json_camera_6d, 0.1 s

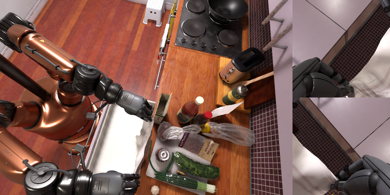R -31 221 440, 63 32 71, 78 -20 -60, 0, tips 13 34 106, 18 45 106, 3 41 107, -10 38 102. L 6 66 504, 57 54 63, -72 -5 69, 0, tips 15 -32 105, 14 -45 106, 5 -38 53, -9 -36 47. Camera 1833, 6 -37 -93
{"right": {"position": [-0.031, 0.221, 0.440], "rotation": [0.051, -0.928, 0.369, 0.775, -0.195, -0.600], "gripper": 0.000, "thumb": [0.013, 0.034, 0.106], "index": [0.018, 0.045, 0.106], "middle": [0.003, 0.041, 0.107], "ring": [-0.010, 0.038, 0.102]}, "left": {"position": [0.006, 0.066, 0.504], "rotation": [-0.400, 0.843, -0.359, -0.719, -0.046, 0.693], "gripper": 0.000, "thumb": [0.015, -0.032, 0.105], "index": [0.014, -0.045, 0.106], "middle": [0.005, -0.038, 0.053], "ring": [-0.009, -0.036, 0.047]}}

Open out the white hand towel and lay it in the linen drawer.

{"right": {"position": [-0.046, 0.221, 0.447], "rotation": [0.052, -0.928, 0.370, 0.819, -0.173, -0.548], "gripper": 0.000, "thumb": [0.015, 0.057, 0.097], "index": [0.016, 0.032, 0.101], "middle": [0.004, 0.033, 0.102], "ring": [-0.010, 0.038, 0.102]}, "left": {"position": [-0.009, 0.065, 0.511], "rotation": [-0.401, 0.842, -0.361, -0.759, -0.085, 0.645], "gripper": 0.000, "thumb": [0.014, -0.051, 0.097], "index": [0.017, -0.025, 0.097], "middle": [0.005, -0.038, 0.053], "ring": [-0.009, -0.035, 0.047]}}
